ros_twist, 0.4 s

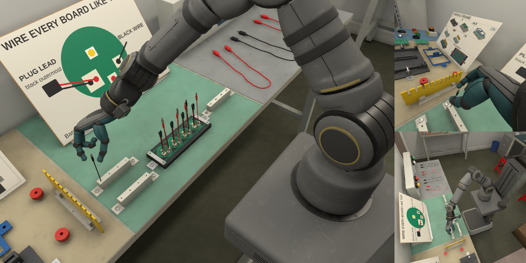R 486 252 111, -27 43 -86, 84 54 0, 13, tips 13 21 104, 13 57 105, 6 36 63. Base. Camera 18 404 635, 47 -49 -73, -75 -66 -4

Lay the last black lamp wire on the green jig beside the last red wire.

twist: {linear: {x: 0.005, y: -0.003, z: 0.002}, angular: {x: 0.00, y: 0.00, z: 0.00}}
gripper: {position: 0.013}
thumb: {thumb_x: 0.000, thumb_y: 0.000, thumb_z: 0.000}
index: {index_x: 0.000, index_y: 0.000, index_z: 0.000}
middle: {middle_x: 0.000, middle_y: 0.000, middle_z: 0.000}
cmd_vel: {linear: {x: 0.000, y: 0.000}, angular: {z: 0.000}}
